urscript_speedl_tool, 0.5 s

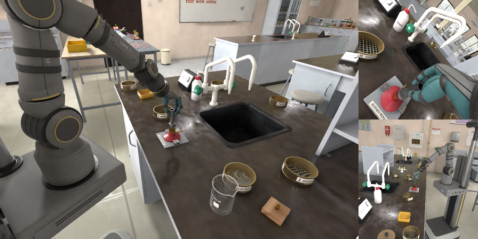R -23 376 668, -2 100 -1, 85 2 52, 12, tips 14 27 104, 19 51 105, 5 52 105. Camera 503, 1 52 85, 100 -2 0

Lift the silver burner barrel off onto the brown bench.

speedl(in_tool([0.000, 0.000, -0.001, 0.00, -0.01, -0.64]), a=5)
rq_move(255)
set_thumb([-0.005, -0.006, 0.002])
set_index([0.000, 0.002, 0.000])
set_middle([0.000, 0.000, 0.000])
